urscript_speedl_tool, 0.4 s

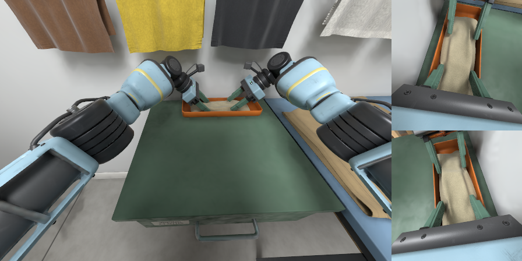R 158 319 487, -68 74 2, -4 -6 100, 59. L 47 326 484, 68 73 7, 2 8 -100, 60. Base. Head 0 45. Camera 1154, 0 71 71, 100 0 0

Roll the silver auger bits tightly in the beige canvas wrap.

speedl(in_tool([-0.003, 0.002, 0.005, 0.00, 0.00, 0.00]), a=5) # right
rq_move(118) # right
speedl(in_tool([0.000, 0.000, 0.000, 0.00, 0.00, 0.00]), a=5) # left
rq_move(118) # left
set_base([0.000, 0.000, 0.000])
set_head([0.00, 0.00])
